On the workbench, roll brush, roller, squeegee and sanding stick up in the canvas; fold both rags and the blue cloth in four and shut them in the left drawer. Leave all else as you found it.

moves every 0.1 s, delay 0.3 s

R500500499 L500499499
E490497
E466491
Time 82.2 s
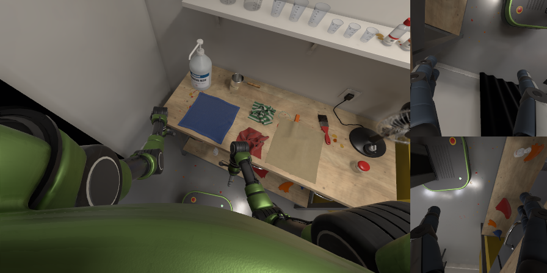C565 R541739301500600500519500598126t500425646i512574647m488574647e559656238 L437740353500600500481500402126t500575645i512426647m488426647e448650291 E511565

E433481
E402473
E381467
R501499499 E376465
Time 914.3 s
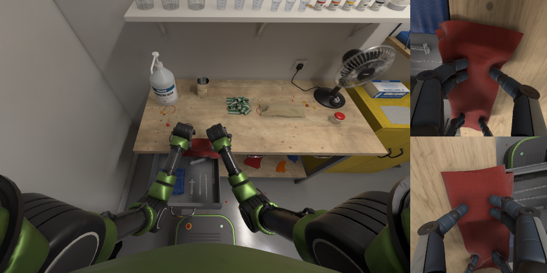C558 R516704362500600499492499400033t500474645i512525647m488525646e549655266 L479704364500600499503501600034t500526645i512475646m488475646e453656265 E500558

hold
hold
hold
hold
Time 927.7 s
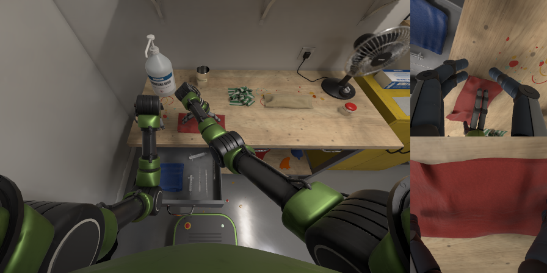C558 R497684387499600500400499496126t500397627i512602629m488602629e521620311 L445660369497600508469492595033t500526645i512475646m488475646e449653275 E500558

R501504499
hold
R501501498
hold
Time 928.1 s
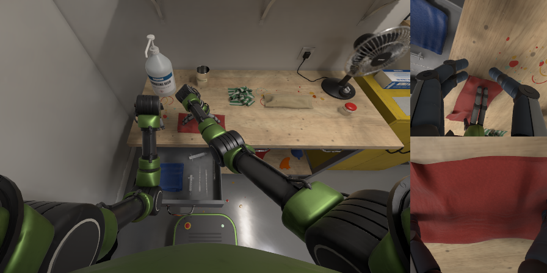C558 R497686387499600500400499496126t500397627i512602629m488602629e521620311 L445660369497600508469492595033t500526645i512475646m488475646e449653275 E500558

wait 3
R501500499500497500500
R501500499500494500500
R501500500500489501500
R502500500500486501500
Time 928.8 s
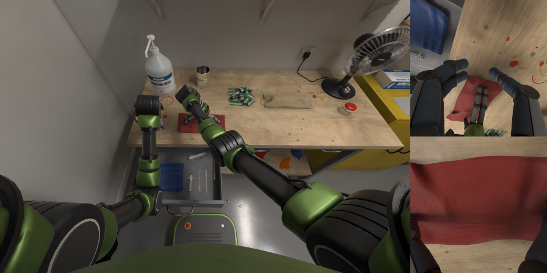C558 R497687387499600500400499496126t500397627i512602629m488602629e521620311 L445660369497600508469492595033t500526645i512475646m488475646e449653275 E500558

R502500500500484501500m500501499
R502500500500483500500
R501500501500483500500
R501500501500483500500
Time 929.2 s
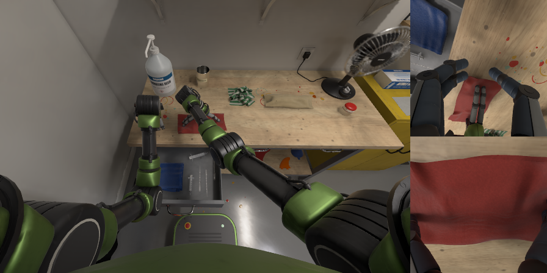C558 R497687388499600500401499486126t500397626i512602629m488602629e522622310 L445660369497600508469492595033t500526645i512475646m488475646e449653275 E500558

R501500500500483501500
R501500500500483501500
R502500500500483501500
R502500500500483501500
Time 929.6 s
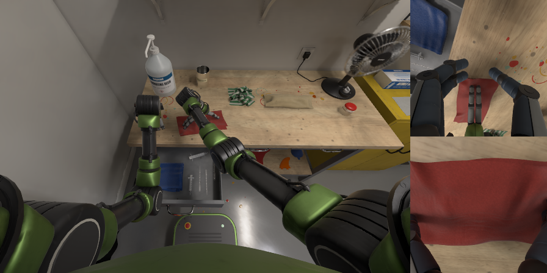C558 R497687388499600499406499466126t500397626i512602629m488602629e523625307 L445660369497600508469492595033t500526645i512475646m488475646e449653275 E500558

R502500500500483500500
R501500500500483500500
R501500501500483501500
R501500501500483501500
